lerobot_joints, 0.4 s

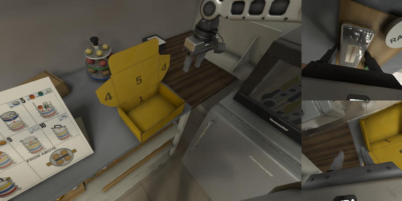R joints 105 43 -114 82 103 -73 15, 531 -254 193, 7 5 -100, -36 93 2, 50. L joints 73 79 -121 42 -69 53 -104, 257 753 27, -10 23 -97, -92 -40 0, 82. Torso joints 469. Base. Head -10 50. Camera 116 -13 518, 63 -11 -77, -17 -98 0
{"right_j1.pos": 105.1, "right_j2.pos": 43.2, "right_j3.pos": -114.1, "right_j4.pos": 82.5, "right_j5.pos": 102.6, "right_j6.pos": -73.2, "right_j7.pos": 14.6, "right_grip.pos": 46, "left_j1.pos": 73.3, "left_j2.pos": 78.7, "left_j3.pos": -121.1, "left_j4.pos": 41.6, "left_j5.pos": -69.4, "left_j6.pos": 53.3, "left_j7.pos": -104.0, "left_grip.pos": 75, "t1.pos": 469.1, "forward.pos": 0.0, "left.pos": 0.0, "turn_left.pos": 0.0, "pan.pos": -10.1, "tilt.pos": 50.1}

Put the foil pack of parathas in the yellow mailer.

{"right_j1.pos": 105.1, "right_j2.pos": 43.2, "right_j3.pos": -114.1, "right_j4.pos": 82.5, "right_j5.pos": 102.6, "right_j6.pos": -73.2, "right_j7.pos": 14.6, "right_grip.pos": 46, "left_j1.pos": 73.3, "left_j2.pos": 78.8, "left_j3.pos": -121.1, "left_j4.pos": 41.7, "left_j5.pos": -69.4, "left_j6.pos": 53.3, "left_j7.pos": -104.0, "left_grip.pos": 69, "t1.pos": 469.1, "forward.pos": 0.0, "left.pos": 0.1, "turn_left.pos": 0.0, "pan.pos": -10.1, "tilt.pos": 50.0}
